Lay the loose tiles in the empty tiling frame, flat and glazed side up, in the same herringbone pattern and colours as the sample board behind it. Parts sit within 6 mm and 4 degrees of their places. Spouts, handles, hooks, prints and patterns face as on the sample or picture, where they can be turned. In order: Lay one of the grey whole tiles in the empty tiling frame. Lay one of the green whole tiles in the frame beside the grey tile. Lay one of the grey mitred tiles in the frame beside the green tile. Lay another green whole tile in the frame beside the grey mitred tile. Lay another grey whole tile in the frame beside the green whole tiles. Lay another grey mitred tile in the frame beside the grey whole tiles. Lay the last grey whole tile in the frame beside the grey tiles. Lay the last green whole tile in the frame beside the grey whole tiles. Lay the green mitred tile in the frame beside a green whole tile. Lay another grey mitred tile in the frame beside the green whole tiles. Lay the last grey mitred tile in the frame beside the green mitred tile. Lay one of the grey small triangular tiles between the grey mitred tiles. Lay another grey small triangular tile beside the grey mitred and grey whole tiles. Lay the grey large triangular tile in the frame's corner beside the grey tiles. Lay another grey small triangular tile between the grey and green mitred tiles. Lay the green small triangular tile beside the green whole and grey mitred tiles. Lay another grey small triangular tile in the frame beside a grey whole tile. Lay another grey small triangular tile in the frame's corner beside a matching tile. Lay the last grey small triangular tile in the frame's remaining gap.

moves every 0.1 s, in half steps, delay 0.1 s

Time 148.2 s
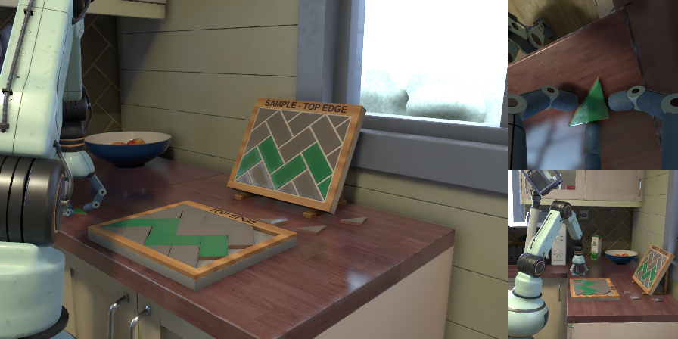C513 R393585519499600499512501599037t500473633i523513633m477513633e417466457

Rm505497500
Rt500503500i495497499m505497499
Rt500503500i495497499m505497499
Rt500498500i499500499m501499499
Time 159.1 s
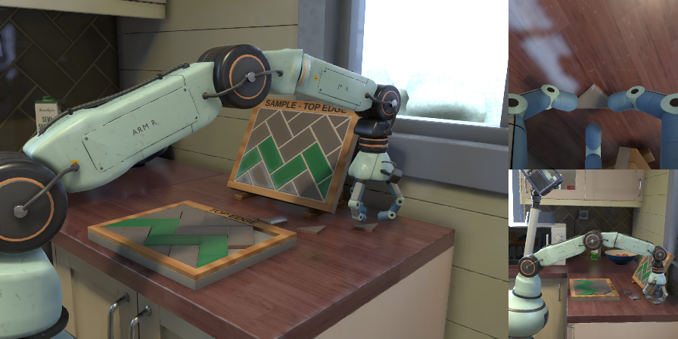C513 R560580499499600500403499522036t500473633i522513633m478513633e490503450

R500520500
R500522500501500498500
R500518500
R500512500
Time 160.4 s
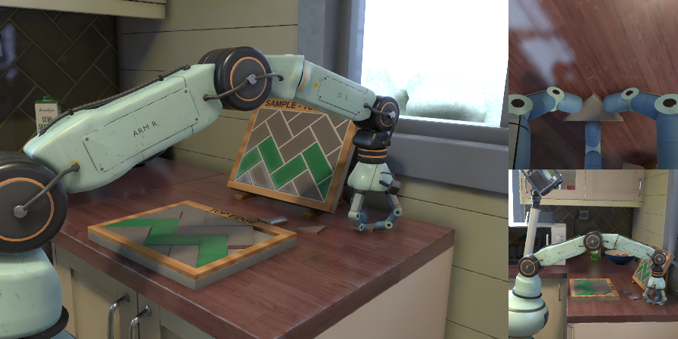C513 R560586499500600500403500522026t500478633i518510633m482510633e490504451

Rt500501498i496498497m503498497
Rt500502497i495497496m505497496
R500500500
R498488499i495498497m504498498
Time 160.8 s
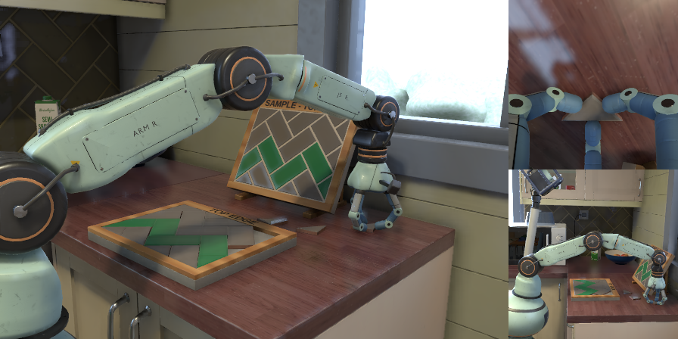C513 R560586499500600500403500522025t500478633i517509633m482510632e490504451

R495474497500504500500
R488462493500520500500t500502499i496499498
R477458487500540500500i497499498m503499498
R465458480500556500500
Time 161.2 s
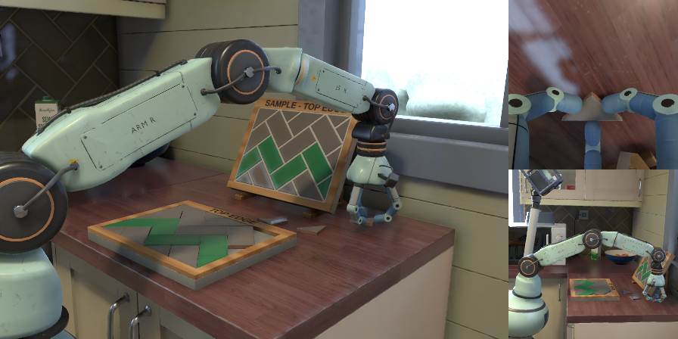C513 R559581498500600500404500529025t500478632i517509633m482510633e488500450

R455464477500566500500m504498498
R448472473500572500500i496498498
R445482471500572500500t500503499
R444490469501572503500
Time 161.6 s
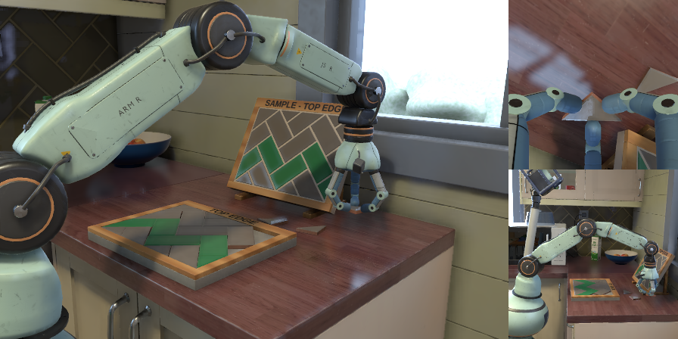C513 R550573493501600500427500569025t500478632i517509632m482510632e481486446

R444496469501572503500
R442500468499572502500m505497497
R440500468500572500500
R441500469500574500500
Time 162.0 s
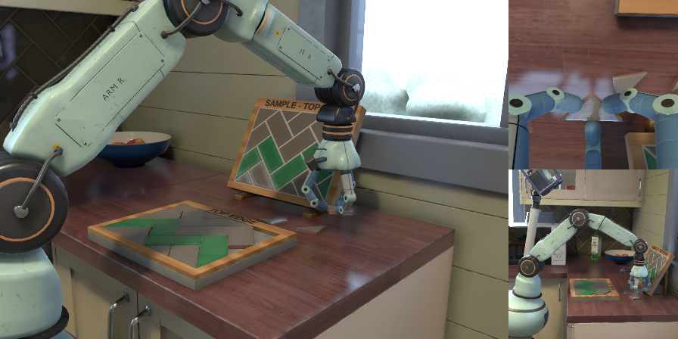C513 R538572486500600500473500596025t500478633i517509633m482510633e472474440

R441500469499574502500
R444500469499572502500
R442500468499572502500
R441500469499570502500
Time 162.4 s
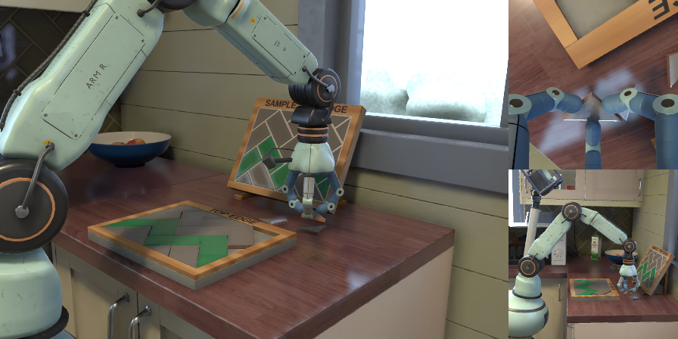C513 R525572480500600500527500596025t500478633i517509633m482510633e463466435

R443500470500570500500
R443500470500572500500
R443500470501572503500
R449502472501566503500
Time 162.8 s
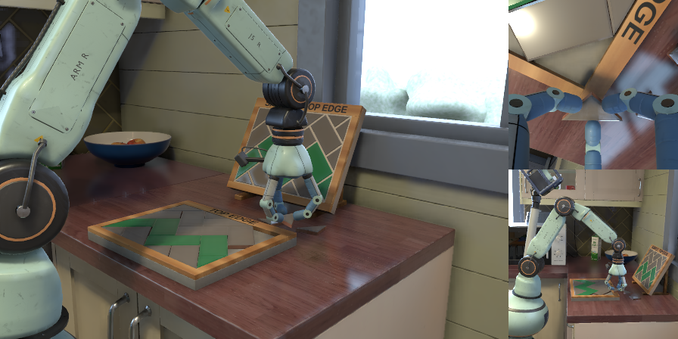C513 R513572473501600500572500569025t500478633i517509633m482510633e454459430

R458506477500554500500
R472510484500538500500
R484514491499522502500
Rt500502499i497500499m503498498
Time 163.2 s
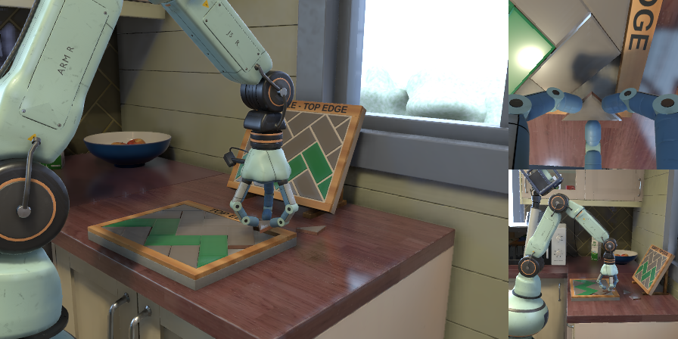C513 R504573468500600500594500535025t500478633i517509633m482510633e449456426

hold
R500500500500500500500
hold
hold
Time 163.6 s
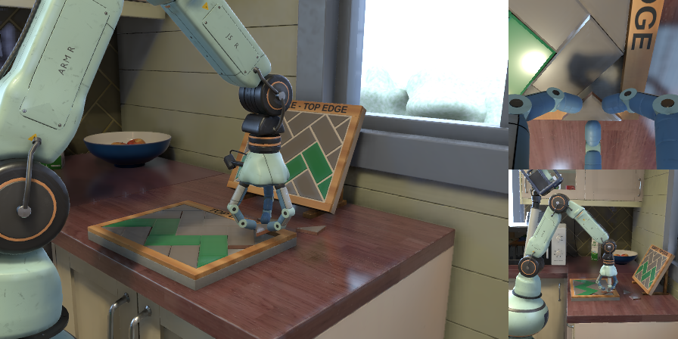C513 R503574467500600500595501531025t500478633i517509633m482510633e449456427

R500504500503502504500
R500510500505504507500
R503514499503502506500
R503516499
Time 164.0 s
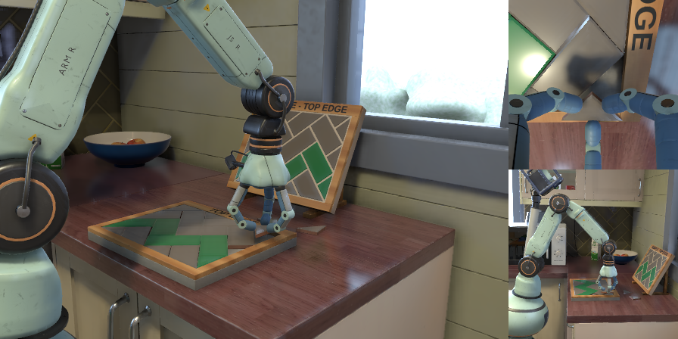C513 R503575467497600501595503530025t500478633i517509633m482510633e450457427

R500514500502500501500
R498514499
R500510500
hold
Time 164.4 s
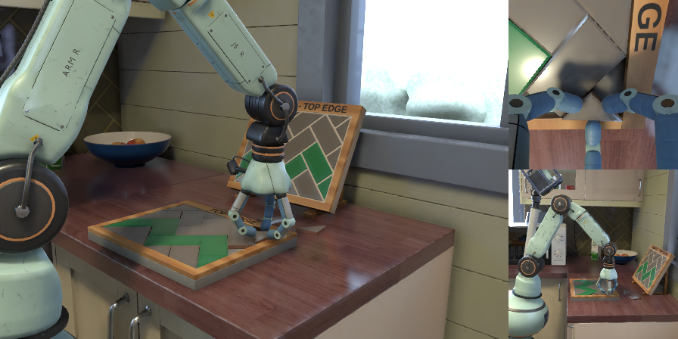C513 R503578467495600502595504530025t500478633i517509633m482510632e452458428

R500502500
hold
hold
R500500500t500501499i499500499m501499499
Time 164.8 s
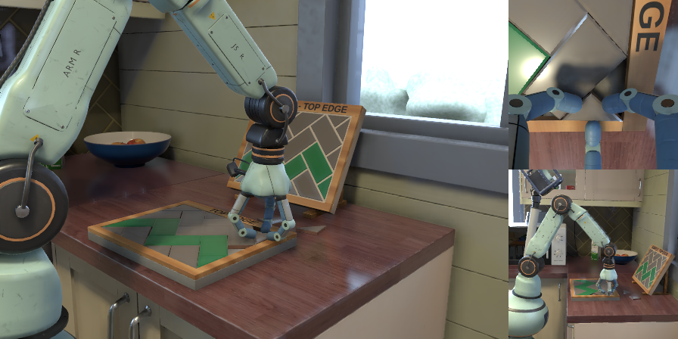C513 R503579467496600502595503530025t500478633i517509633m482510632e452458428

R500498500t500499500i499500500m500500501
R500494500t500498500i502501500m498501500
R502488501t500495500i504502500m496502500
R504480505500498500500i506504500m495503500
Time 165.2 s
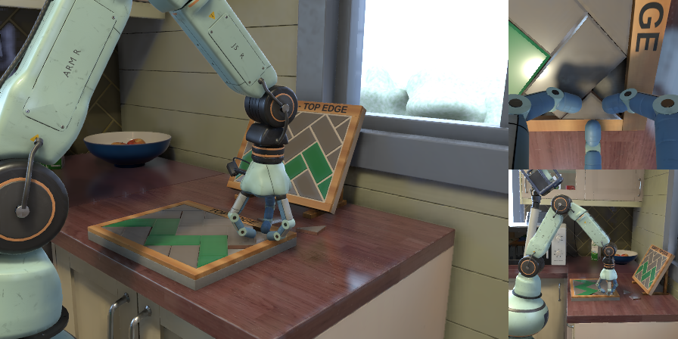C513 R503578467495600502595504530026t500477633i517510633m482510632e452458428

R512476511498494499500i505503500
R536480534498484499500
R561486559499472497500
R581494580499460497500
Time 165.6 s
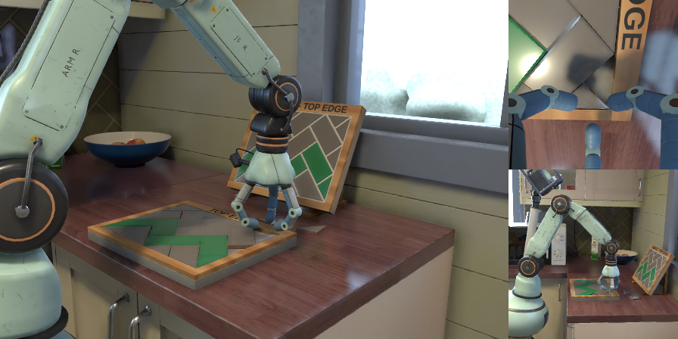C513 R507574471496600502594503535037t500473632i523513633m477513633e453458429

R589500587497456496500
R582514578500460496500
R569526566500466496500
R545530543502476497500
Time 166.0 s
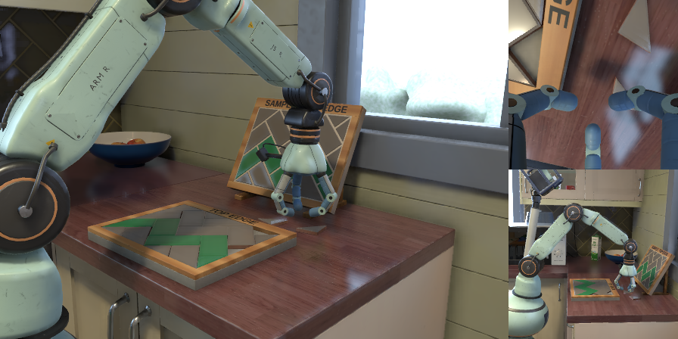C513 R524574488498600499579502561037t500473632i523513633m477513633e465469440

R521528521502488497500
R508518507
hold
hold
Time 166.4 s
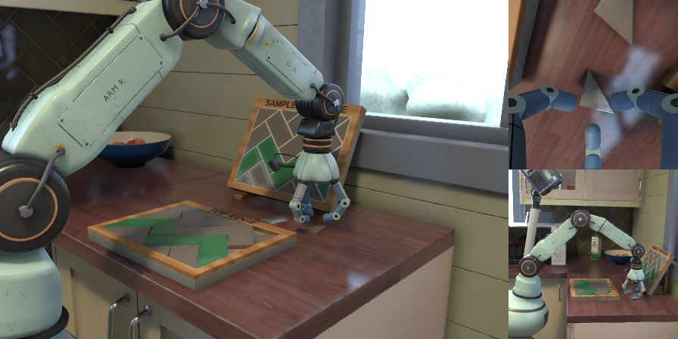C513 R530580494499600500572501570037t500473632i523513633m477513633e471476445

hold
R499506497
R499514497
R501520498
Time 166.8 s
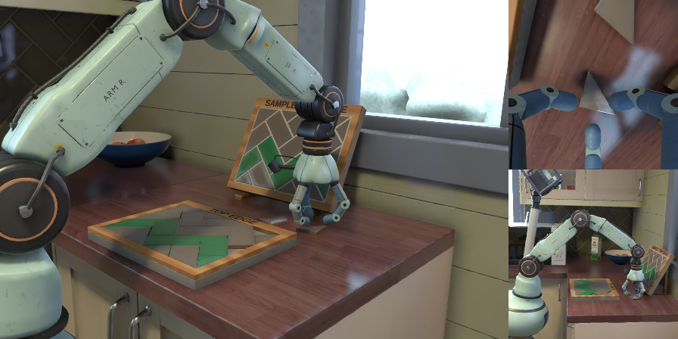C513 R530581494500600500572500570037t500473632i523513633m477513633e471476445

R501520498
R500518500
R500512500
R498506499
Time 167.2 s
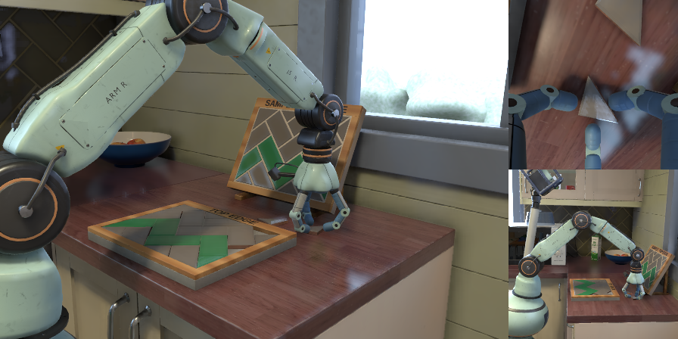C513 R530585494500600500572500570037t500473632i523513633m477513633e472478446

hold
R500500500
hold
Rt500506500i495497500m504498500
hold
Rt500506500m504498500
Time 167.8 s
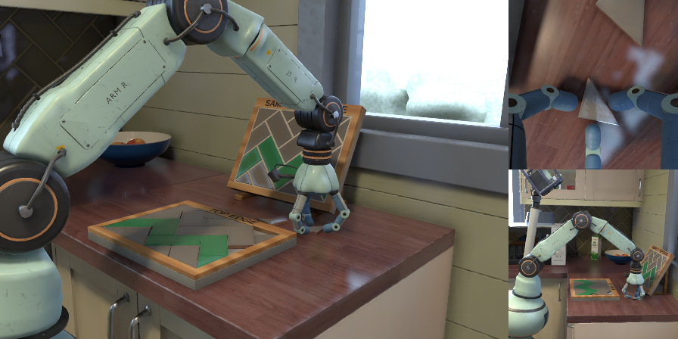C513 R530585494500600500572500570036t500474633i523513633m478513633e472478446

Ri495497500m504498500
Rt500503500i495497500m504498500
Rt500498500i499500500m504498500
Rt500500499i498499498m502499499
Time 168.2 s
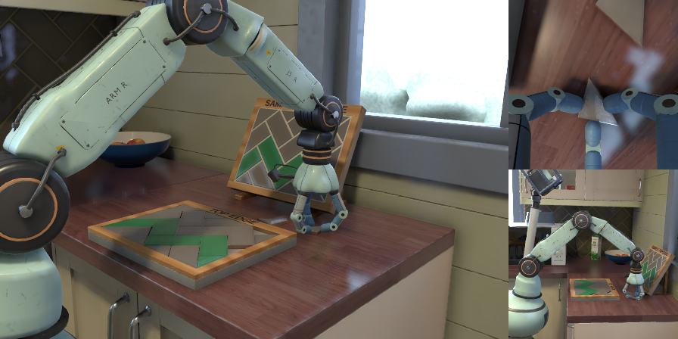C513 R530585494500600500572500570025t500479633i518510634m482510633e472478446

Rt500502498i495497496m504498497
R500500500t500502498i496498497
R498488499t500502499i496498498
R493474496500504500500
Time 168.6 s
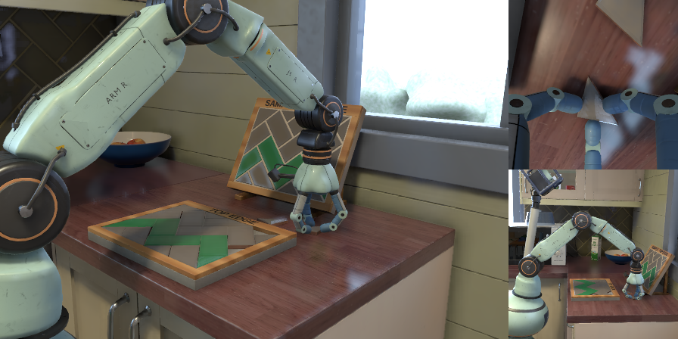C513 R530585494500600500572500570025t500478632i517510633m482510633e472478446

R482458487500520500500m503499498
R468450480500538500500
R450452467500556500500
R435462457500568500500
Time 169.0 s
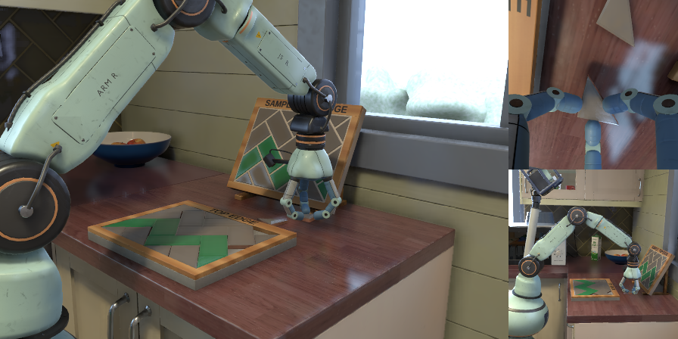C513 R525576490500600500584500554025t500478633i517510633m482510632e467472442

R427478450500572500500
R425492449499570502500t500503498i495497497m504498498
R430502454499564502500
R441506462499556502500
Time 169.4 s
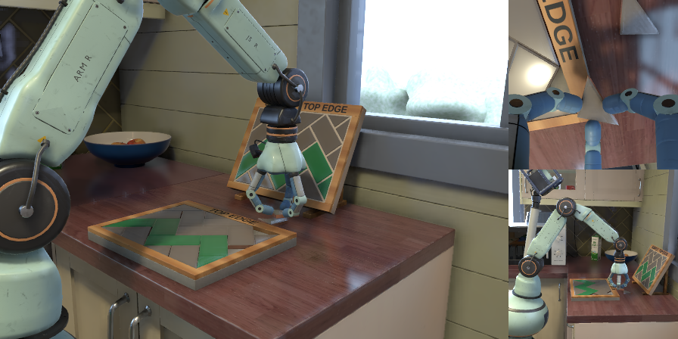C513 R510572479500600500600500505025t500478632i517510633m482510632e455461434

R462510474499538502500
R480514487499522502500
R491510495
R498504499t500502499i496498498m503499499
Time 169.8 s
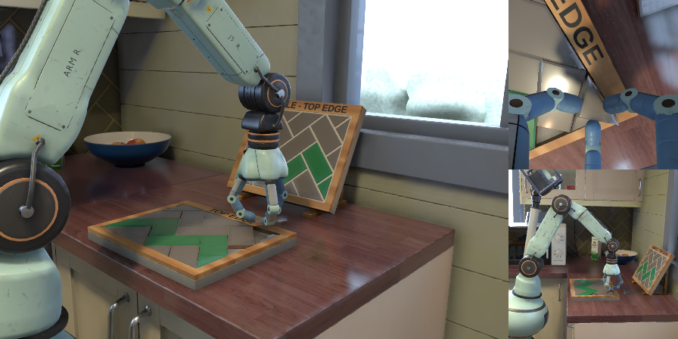C513 R502574475500600500598500480025t500478632i517510633m482510632e450458430

R500500500500500500500
hold
hold
R501504498503500499500
R500510496
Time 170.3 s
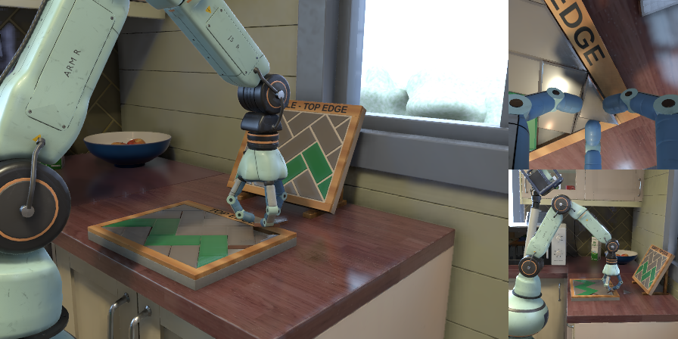C513 R502574475499600500598500480025t500478632i517510633m482510633e450458430

R500514496
R498514499
R500514500
R500514500
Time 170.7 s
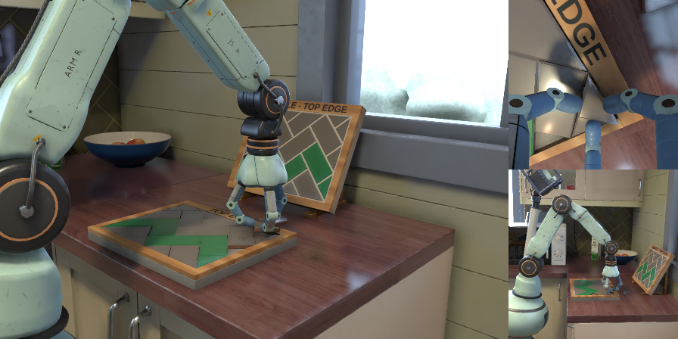C513 R502577474500600501598500479025t500478632i517510633m482510633e451458430

R500510500
R500504500
hold
hold
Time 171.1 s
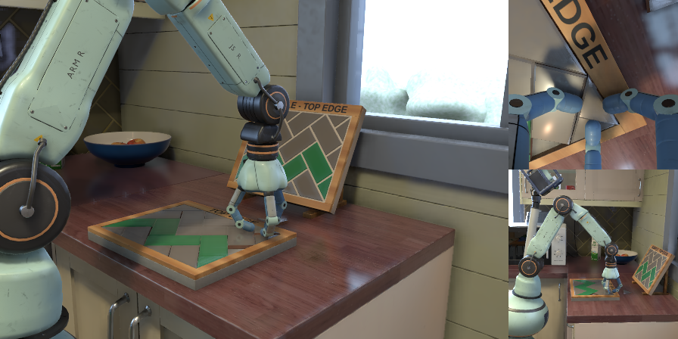C513 R502579474500600501598500480025t500478632i517510633m482510633e452459431

Rt500501499i498499499m501499499
R500498500t500499500i499500500m500499500
R500492500t500498500i502501500m498501500
R501488503501498498500t500495500i504502500m496503500
R501480510501494498500i506503500m495504500
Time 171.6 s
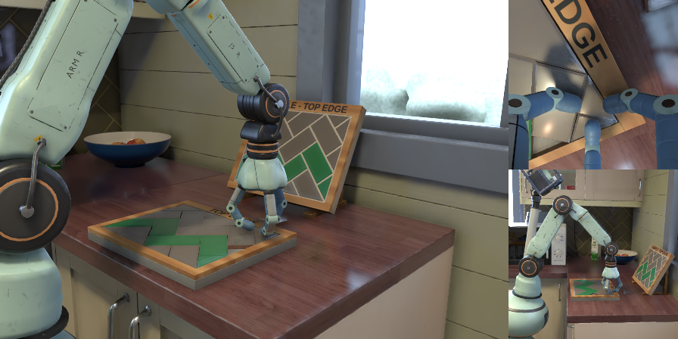C513 R502578474500600501598500480027t500477632i518510633m482510633e452458431

R504474525500486500500
R513478567499466502500
R521490606499446502500
R525508624497436501500
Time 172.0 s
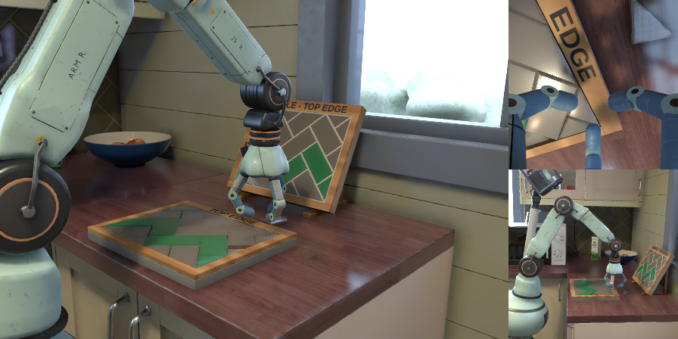C513 R504573484500600501600500498037t500473632i523513633m477513633e452459432

R524520617498438499500
R516530582500456500500
R507530541502478501500
R502520513503492499500
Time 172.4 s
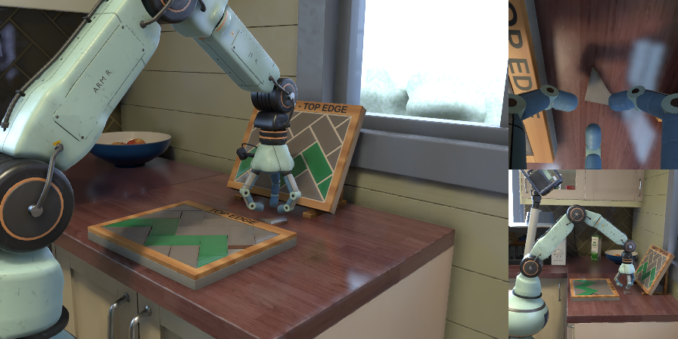C513 R508578505499600499593501536037t500473632i523513633m477513633e460470447

hold
hold
hold
R501508498
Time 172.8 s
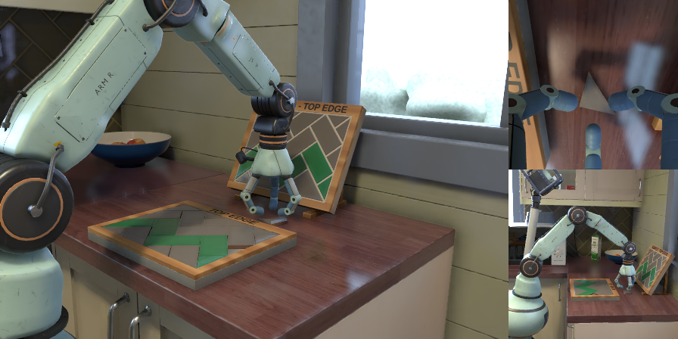C513 R508580506500600500593500537037t500473632i523513633m477513633e461471448

R502516497
R502520497
R501520498
R500518500
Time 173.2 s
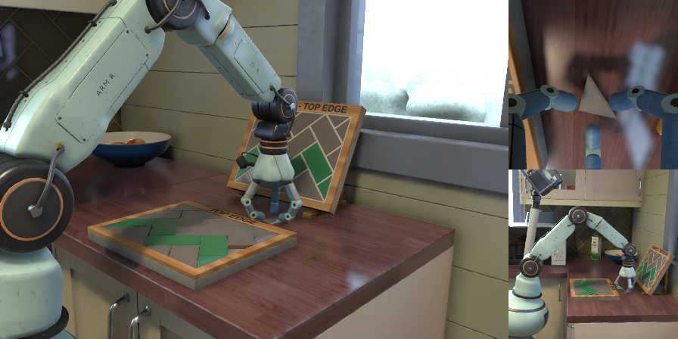C513 R508583505499600500593500537037t500473632i523513633m477513633e461472449

R500512500
hold
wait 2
Rt500506500i495497500m505497500
hold
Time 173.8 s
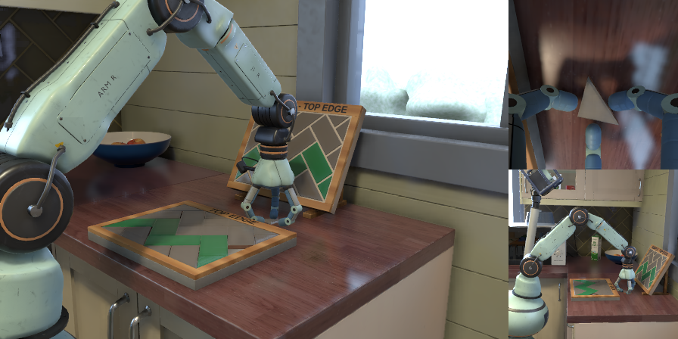C513 R508585505500600500593500537037t500473632i523513633m477513633e462473450

hold
Rt500503500i495497500m505497500
Rt500502500i495497500m505497500
Rt500498500i499500500
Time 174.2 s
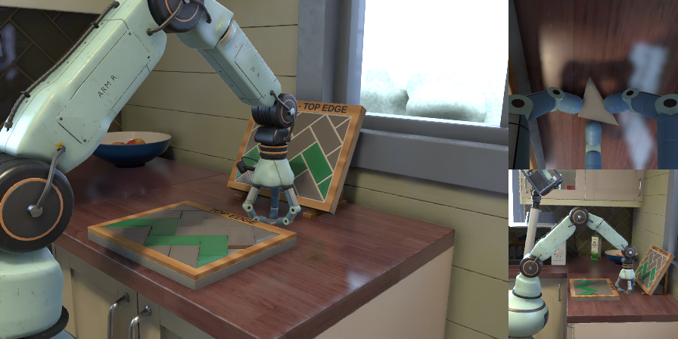C513 R508585505500600500593500537026t500479632i518510633m482510633e462473450

Rt500500499i497499498m503499498
Rt500502498i495497496m505498496
R498496499i496498497
R497482496t500502499m503499497
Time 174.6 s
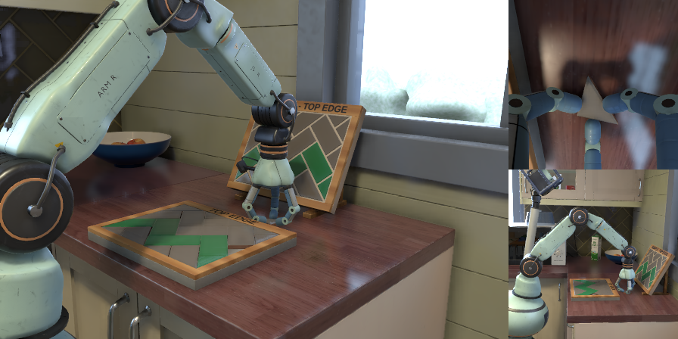C513 R508585505500600500593500537025t500478632i518510633m483509633e462473449

R496468491500512500500m503499498
R493456480500532500500
R489456466500552500500
R482458454500566500500
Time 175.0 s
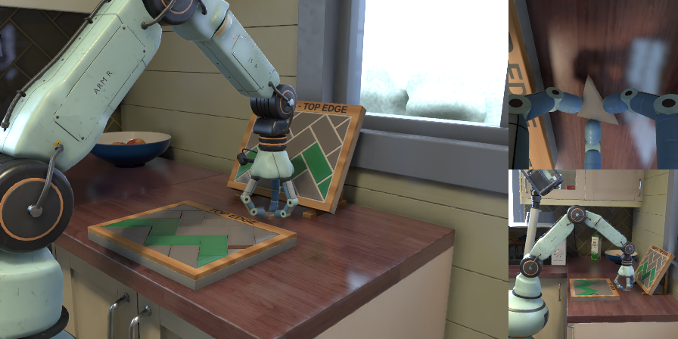C513 R507579503500600500596500527025t500478632i518510633m483509633e460470446

R479468443500574500500
R478480437500574500500i495498497m504498498
R478490437499574502500t500503498
R477496434499576502500
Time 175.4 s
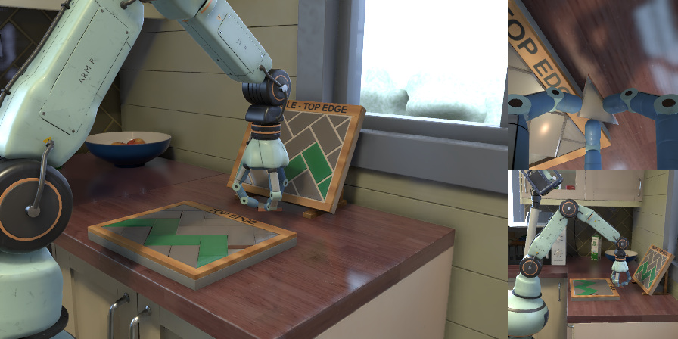C513 R504572491500600501597500476025t500478632i518510633m483509633e453462437

R476500432497576501500
R477500434498574499500i495497497
R477500434500576500500
R477500434500574500500
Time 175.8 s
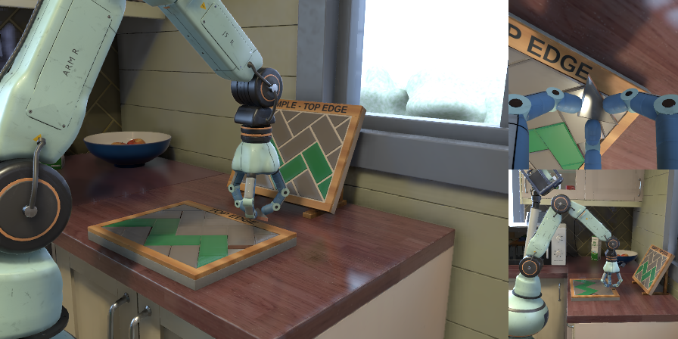C513 R499572477500600500568500427025t500478632i518510633m483509633e448456429

R477502434499574502500
R477500434499574502500
R479502440497570501500
R481504444498564499500
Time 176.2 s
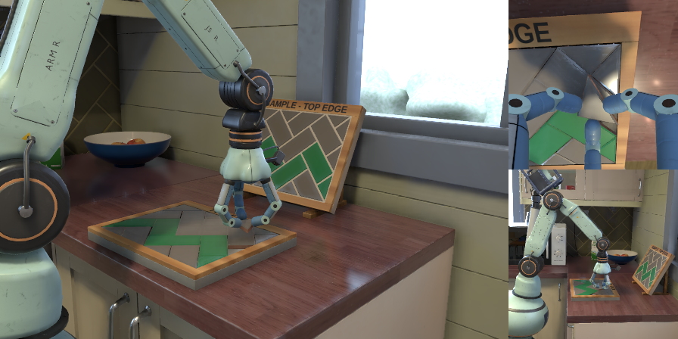C513 R494572463499600500520501402025t500478632i518510633m483509633e441452421

R485508457500550500500
R491512475500532500500
R497512489497516501500
hold
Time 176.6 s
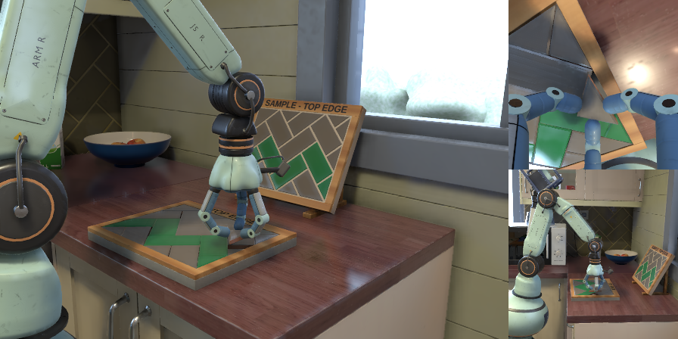C513 R491573453500600500482500402025t500478632i518510633m483509633e438451418

hold
hold
R497506498501498498500
R497510498499496497500
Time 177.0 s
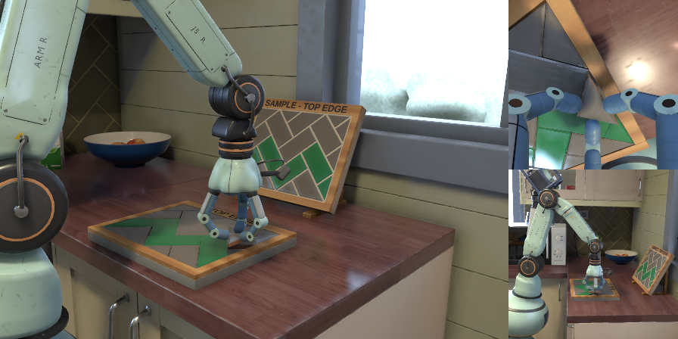C513 R491574453500600499480499402025t500478632i518510633m483509633e438451418

R498512499
R497514501
R500516500
R500514500
